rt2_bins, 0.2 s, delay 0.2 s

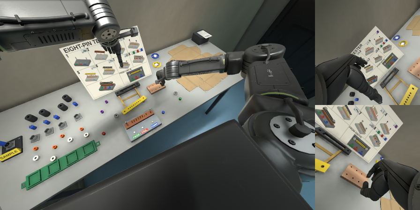R 542 -235 903, 1 0 -100, 100 2 1, 5, tips 15 27 90, 15 52 92, 6 36 62, -8 34 55, -18 33 50. L 566 -47 1121, 0 0 -100, -100 0 0, 81, tips 13 10 103, 18 -89 104, 3 -90 105, -11 -90 102, -24 -88 86. Base. Camera 116 -29 1434, 47 -21 -86, -40 -92 0

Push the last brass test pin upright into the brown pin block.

0 132 124 117 128 129 125 239 128 128 128 128 128 128 128 128 128 128 128 128 128 128 128 128 128 128 128 128 128 0 128 128 128 128 128 128 128 128 128 128 128 128 128 128 128 128 128 128
